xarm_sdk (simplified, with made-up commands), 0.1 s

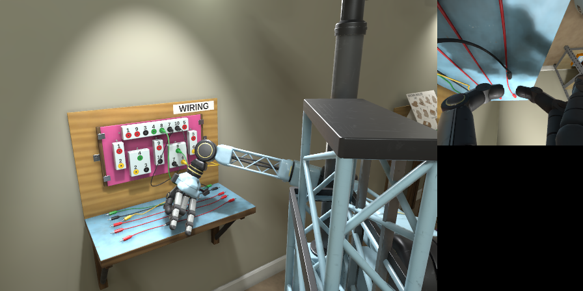R -572 473 781, -47 -33 -82, 54 -84 3, 20, tips 0 -23 158, 30 125 157, 0 21 160, -30 123 159. Base. Camera -245 -458 1342, -14 95 -29, 99 14 -1
arm.set_servo_cartesian([-571.8, 473.0, 780.6, 178.2, 35.4, 31.9])
arm.set_gripper_position(114)
arm.move_thumb(0.0, -22.9, 157.7)
arm.move_index(30.3, 124.6, 157.1)
arm.move_middle(0.0, 20.8, 160.3)
arm.move_ring(-30.3, 122.7, 158.8)
base.move(0.0, 0.0, 0.0)

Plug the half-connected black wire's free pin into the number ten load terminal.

arm.set_servo_cartesian([-573.2, 471.4, 758.2, 178.3, 35.3, 32.0])
arm.move_thumb(0.0, -22.8, 157.8)
arm.move_index(30.3, 124.9, 157.3)
arm.move_middle(0.0, 21.5, 160.5)
arm.move_ring(-30.3, 125.2, 157.0)
